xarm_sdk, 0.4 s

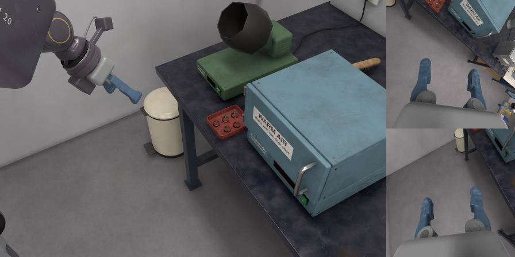R 365 -118 366, 1 72 -69, 99 -10 -8, 72. L 351 307 440, 48 -9 -87, 33 -90 27, 72. Base. Camera 263 -237 916, 26 61 -75, 89 -45 -6
right.set_servo_cartesian([365.4, -118.1, 366.0, -173.4, -45.8, 79.8])
right.set_gripper_position(850)
left.set_servo_cartesian([350.6, 306.9, 440.3, 162.5, -24.1, 27.5])
left.set_gripper_position(850)
base.move(0.0, 0.0, 0.0)

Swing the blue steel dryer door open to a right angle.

right.set_servo_cartesian([365.3, -120.5, 366.3, -173.4, -45.7, 79.7])
left.set_servo_cartesian([350.4, 304.8, 439.6, 162.4, -24.1, 27.6])
base.move(-3.6, -30.2, -5.0)
